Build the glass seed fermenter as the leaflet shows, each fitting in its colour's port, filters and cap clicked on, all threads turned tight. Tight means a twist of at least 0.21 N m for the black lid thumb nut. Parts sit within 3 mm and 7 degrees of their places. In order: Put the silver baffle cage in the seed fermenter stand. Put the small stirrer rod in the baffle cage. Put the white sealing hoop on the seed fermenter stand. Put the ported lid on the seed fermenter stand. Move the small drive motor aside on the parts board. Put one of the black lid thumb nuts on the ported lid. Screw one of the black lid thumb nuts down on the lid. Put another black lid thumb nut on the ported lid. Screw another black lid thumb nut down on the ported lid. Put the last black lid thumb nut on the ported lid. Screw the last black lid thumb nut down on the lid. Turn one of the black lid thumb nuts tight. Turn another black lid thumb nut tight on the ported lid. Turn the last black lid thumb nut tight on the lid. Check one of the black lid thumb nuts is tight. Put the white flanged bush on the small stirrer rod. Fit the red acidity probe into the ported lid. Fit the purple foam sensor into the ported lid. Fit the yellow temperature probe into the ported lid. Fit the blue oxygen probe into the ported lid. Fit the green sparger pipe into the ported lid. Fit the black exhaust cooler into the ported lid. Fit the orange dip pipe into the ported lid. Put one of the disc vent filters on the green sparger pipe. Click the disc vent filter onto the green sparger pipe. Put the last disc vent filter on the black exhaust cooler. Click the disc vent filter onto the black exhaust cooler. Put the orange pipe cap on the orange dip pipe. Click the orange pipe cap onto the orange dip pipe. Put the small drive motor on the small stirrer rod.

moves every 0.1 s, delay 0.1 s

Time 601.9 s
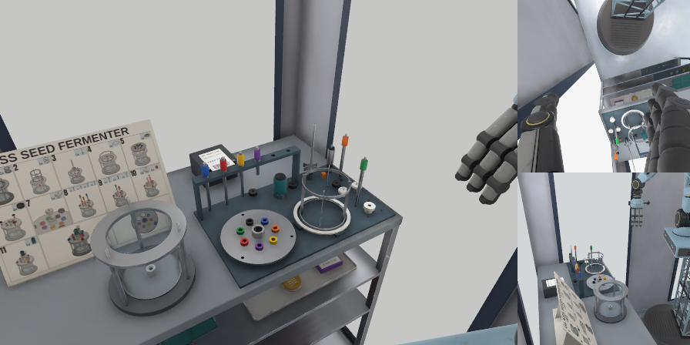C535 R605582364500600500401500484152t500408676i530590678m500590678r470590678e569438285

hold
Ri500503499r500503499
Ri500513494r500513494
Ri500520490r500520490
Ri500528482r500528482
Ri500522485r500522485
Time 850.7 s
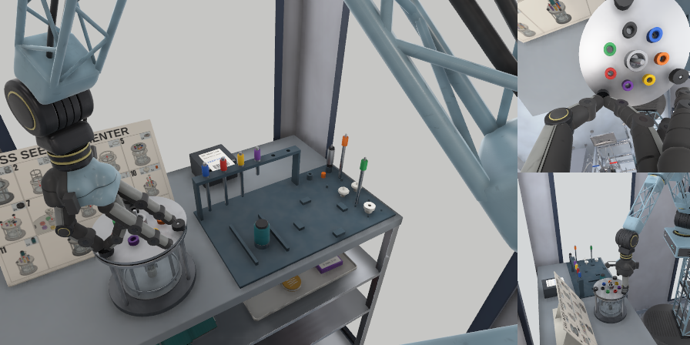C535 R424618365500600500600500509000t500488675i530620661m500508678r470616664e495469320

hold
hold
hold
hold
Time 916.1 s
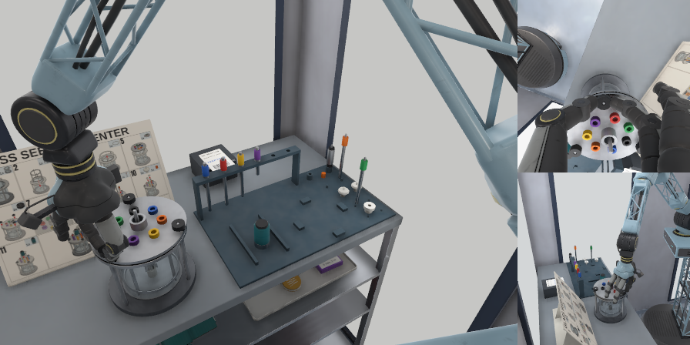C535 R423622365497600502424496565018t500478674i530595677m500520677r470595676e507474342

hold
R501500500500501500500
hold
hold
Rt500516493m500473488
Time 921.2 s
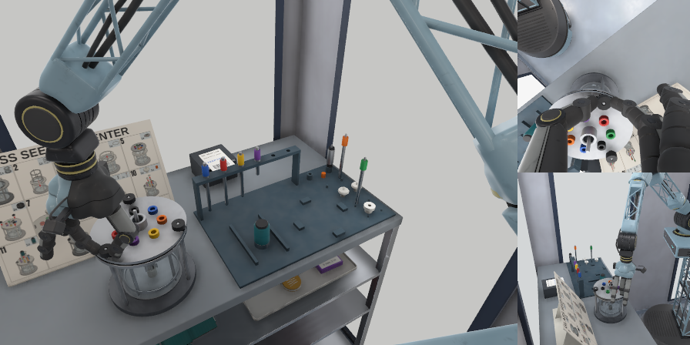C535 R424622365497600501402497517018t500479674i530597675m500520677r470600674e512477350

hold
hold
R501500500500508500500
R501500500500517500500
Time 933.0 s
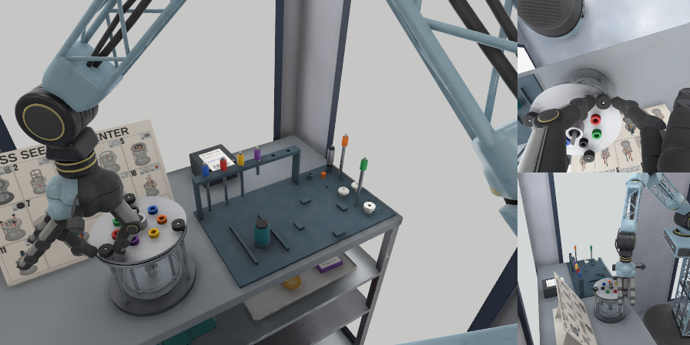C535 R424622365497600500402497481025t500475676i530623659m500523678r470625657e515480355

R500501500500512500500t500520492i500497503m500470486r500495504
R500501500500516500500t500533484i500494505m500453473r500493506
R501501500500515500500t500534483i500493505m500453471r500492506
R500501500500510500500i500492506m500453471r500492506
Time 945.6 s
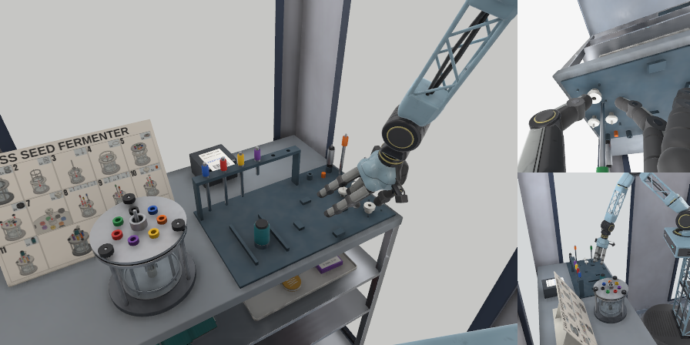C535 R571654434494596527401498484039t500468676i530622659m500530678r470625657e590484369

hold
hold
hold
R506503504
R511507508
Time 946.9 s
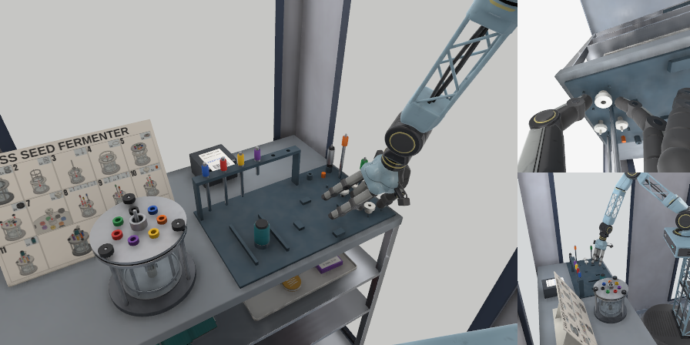C535 R575661439494596527401499484039t500468676i530622659m500530678r470625656e594490373

hold
R500500500
hold
hold
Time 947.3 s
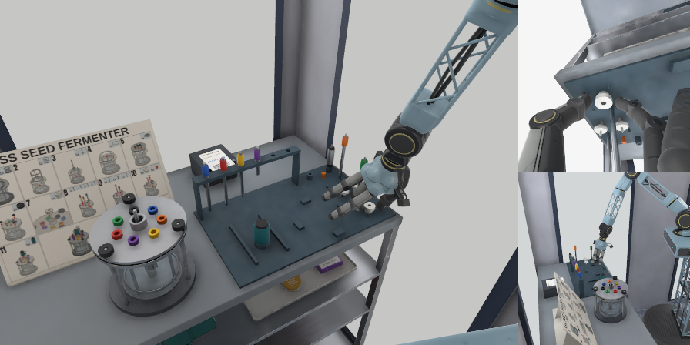C535 R575661439494596527401499484039t500468676i530622659m500530678r470625656e594490373

Rt500504500i500502498m500497500
Rt500505500m500495500
Rt500505500
Rt500505500i500503497m500495500
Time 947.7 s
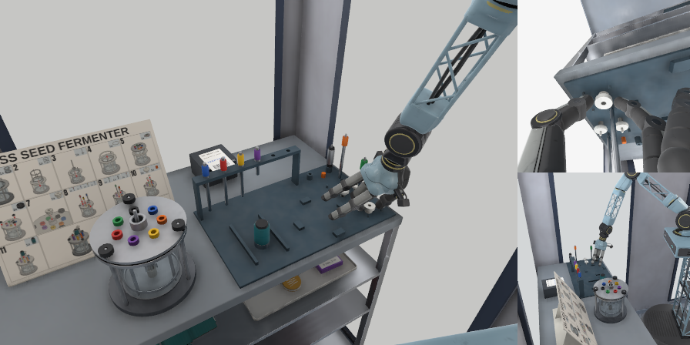C535 R575661439494596527401499484033t500471676i530622660m500527678r470625656e593490373

Rt500505500m500495500
Rt500505500m500495500
Rt500502499i500503497m500497499r500499501
Rt500505498i500501499m500491497r500495505
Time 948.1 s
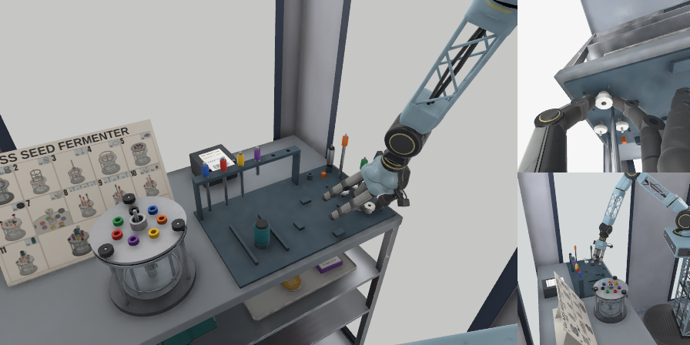C535 R575661439494596527401499484027t500474676i530621660m500524679r470625657e593490373

Rt500508497i500497503m500485495r500493506
Rt500509497i500493505m500485495r500493506
R497494497t500510497i500492506m500485495r500492506
R493483492i500492506r500492506
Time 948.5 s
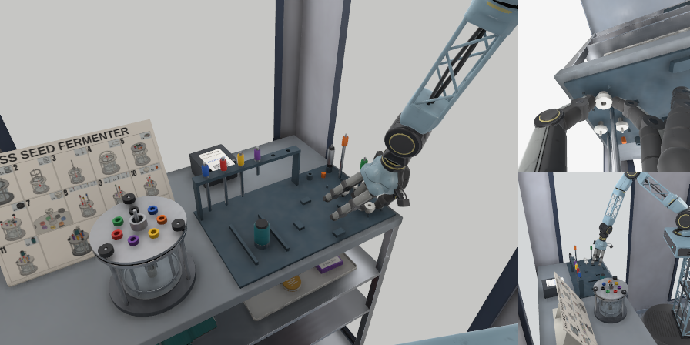C535 R575661439494596527401499484025t500475676i530615665m500523678r470618662e593490373

R487471485i500492505r500492506
R481463479i500493505r500492505
R473462476500501500500i500496502r500492505
R465464475499502500500i500496502r500492505
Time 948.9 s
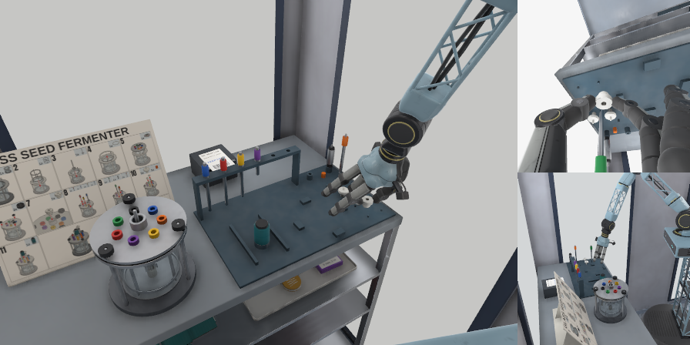C535 R568647431494596528401499484025t500475676i530607671m500523678r470607670e588477364

R457471477499503500500i500499500r500492505e471473479
R453478481499505500500i500496502e463479484
R450483483500505500500i500495503r500496502e456483487
R448484484500506500500e456485486
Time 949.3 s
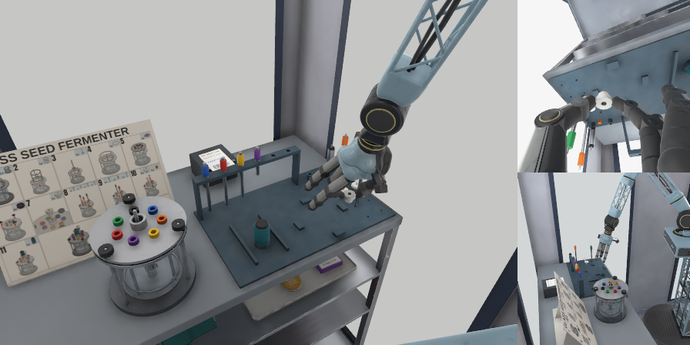C535 R549637423496596528401498490025t500475676i530602673m500523678r470600675e572467356

R447483483499506500500e459486485
R447483483499506500500m500485495r500499500e463488484
R447483483499506500500e467489484
R447484483500506500500r500498501e471491484
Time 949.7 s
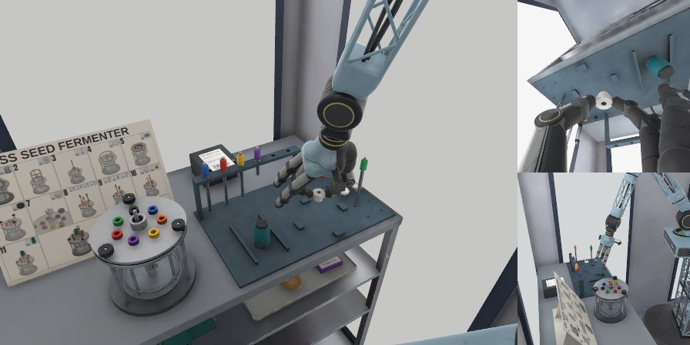C535 R528630416498596527400498499025t500475676i530599675m500523678r470598675e556462349

R447483484500505500500r500497501e474492485
R448484484500505500500e475494486
R448483484500506500500e476494486
R447483483499506500500
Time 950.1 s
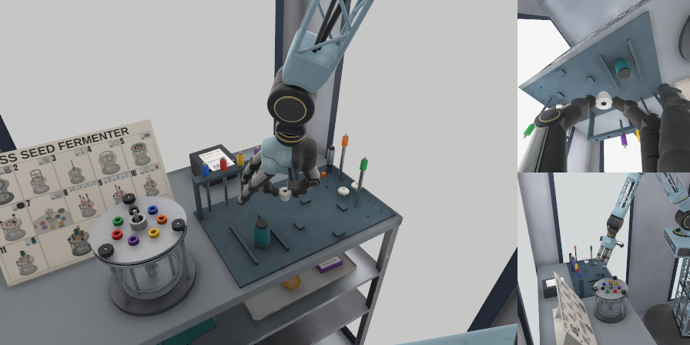C535 R509624410500596528400498506025t500475676i530599675m500523678r470595676e548460344

R447483483499506500500
R448483484500506500500
R448484484500506500500
R447483484500505500500
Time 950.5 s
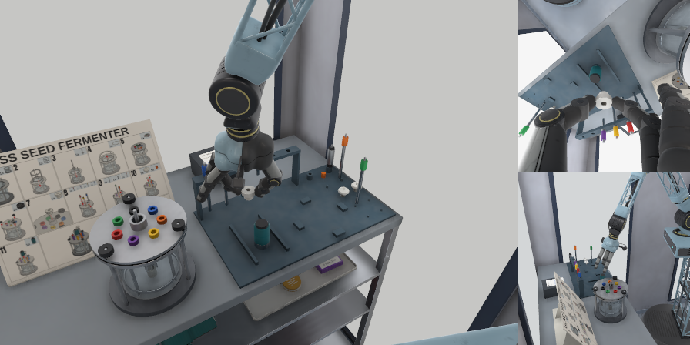C535 R485616402503596527401499516025t500475676i530599675m500523678r470595676e536458338

R447483484500505500500
R448483484500506500500
R447483483500506500500
R447484483500506500500
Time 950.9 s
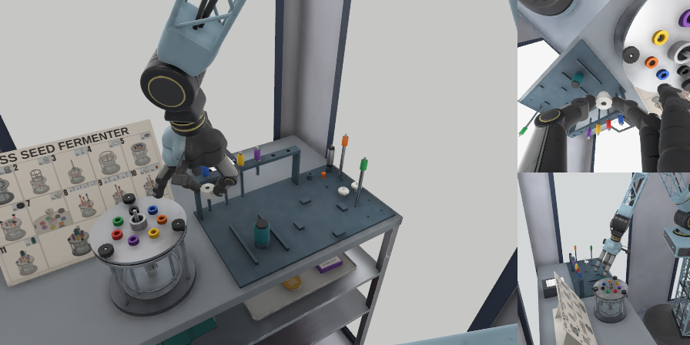C535 R464609395505596527403499524025t500475676i530599675m500523678r470595676e527459334

R447484483500506500500
R448484484500506500500e478509498
R451485485500505501500
R458490487500504501500
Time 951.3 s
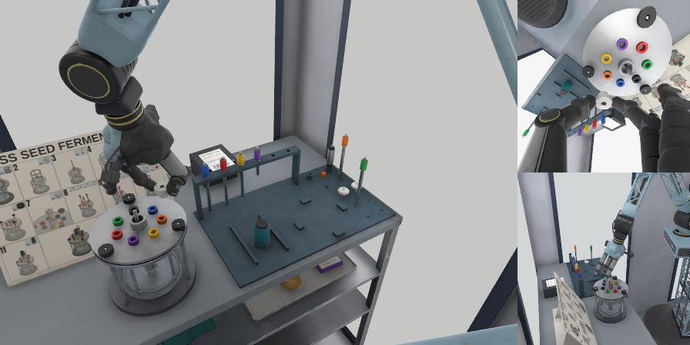C535 R443603388508596526405499532025t500475676i530599675m500523678r470595676e518462333

R469496490500503500500
R484506495500502500500
R495512499
R501511501
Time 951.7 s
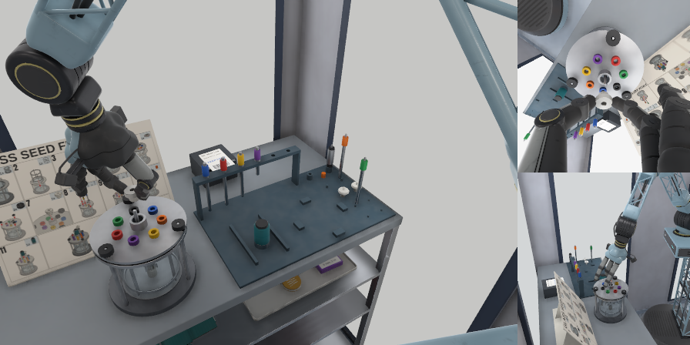C535 R434604385509596526406499535025t500475676i530599675m500523678r470595676e512466333

R500506500
R500504499
hold
R501501500
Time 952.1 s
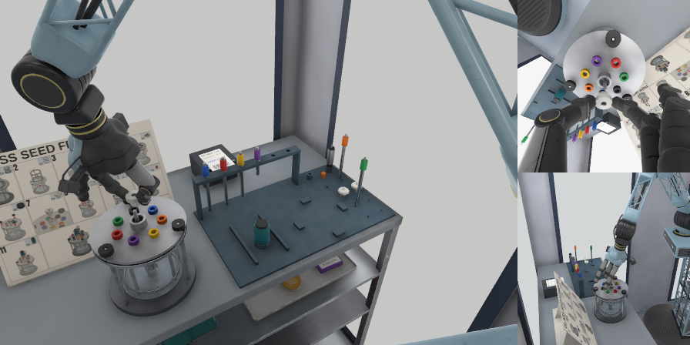C535 R434606385508596526406499535025t500475676i530599675m500523678r470595676e511466334

hold
hold
R498504497499500502500
R497507494499500503500
R498509495
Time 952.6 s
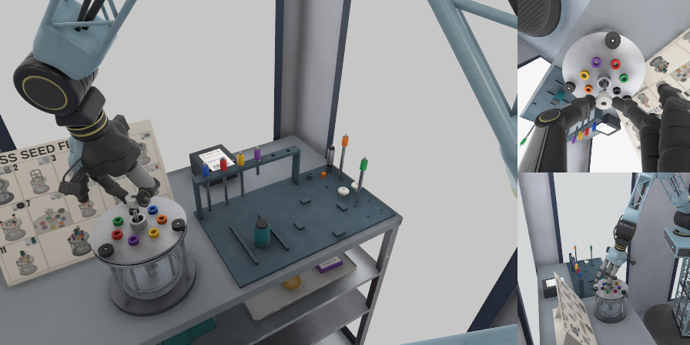C535 R434607385507597525406497535025t500475676i530599675m500523678r470595676e511466334

R499508498500500501500
R500509499
R501509500
R501510500
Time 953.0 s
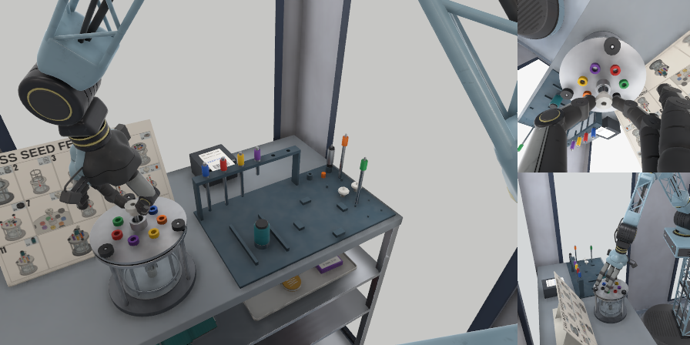C535 R433612383505597525406496535025t500475676i530599675m500523678r470595676e509468335

R501511500
R501512500
R501511500
R501509500
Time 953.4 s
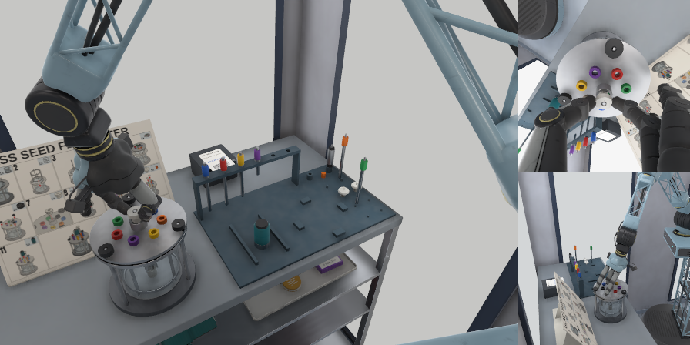C535 R434616384506597525406496535025t500475676i530599675m500523678r470595676e508469336

R501507499
R501505499
hold
hold
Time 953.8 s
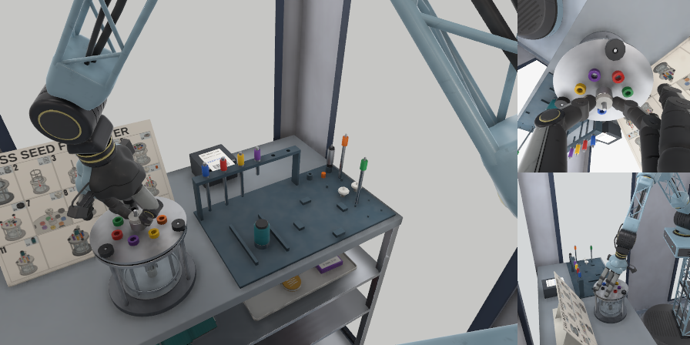C535 R434618384505597525406496535025t500475676i530599675m500523678r470595676e507471336

R500501499
hold
hold
Rt500507498m500488496
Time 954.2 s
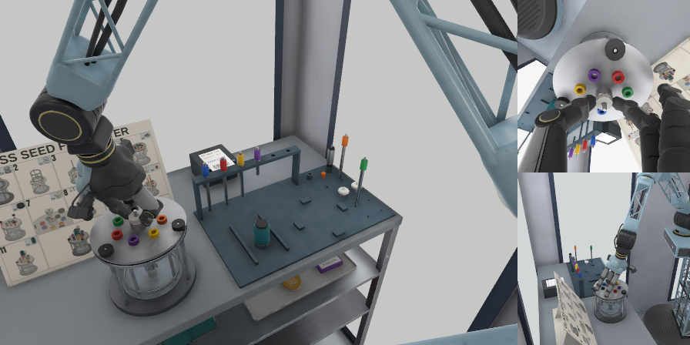C535 R434618384505597525406496535027t500474676i530599675m500525678r470595676e506471336

Rt500502499m500496499
R501500499t500499500m500501500
hold
Rt500499500
Rt500499500m500500499
R500500500t500496500m500502500
Rt500493500i500508495m500506500r500510495
Rt500494500i500514491m500506500r500517491
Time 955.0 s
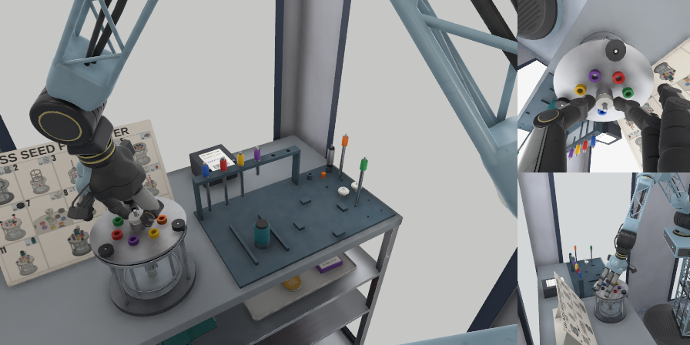C535 R434619383505597525406496535031t500472676i530599675m500527678r470595676e506471336

Ri500519487m500504500r500517490
Ri500515489m500501500r500516489
Ri500512490r500514489
Ri500508494r500511491
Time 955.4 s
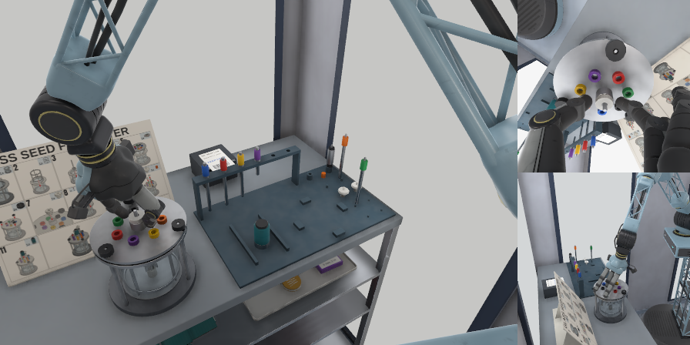C535 R434618384505597525406496535040t500468676i530618663m500531678r470615665e506471336

Ri500505496r500507494
Ri500503498r500504497
R500497500
R500485500
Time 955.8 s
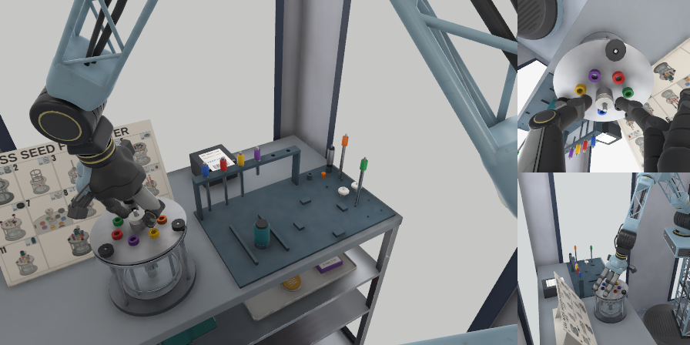C535 R434618384505597525406496535040t500467676i530625657m500531678r470625657e506471336

R502472502
R509467512498500501500
R518472525497500501500
R526482539496500502500
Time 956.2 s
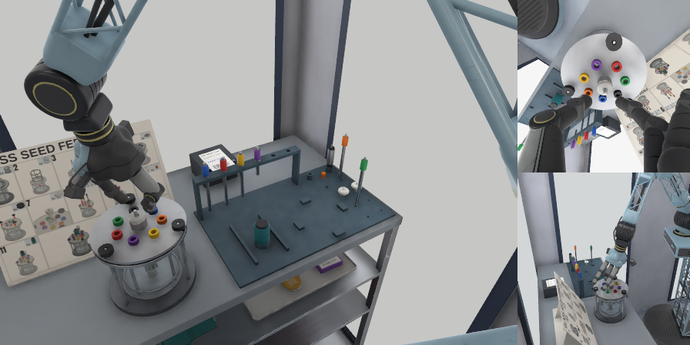C535 R436608386505597524406496535040t500467676i530625657m500531678r470625657e511467335

R529491545495500502500e532502526
R532496547494500503500
R533498548494500502500
R532497547495500502500
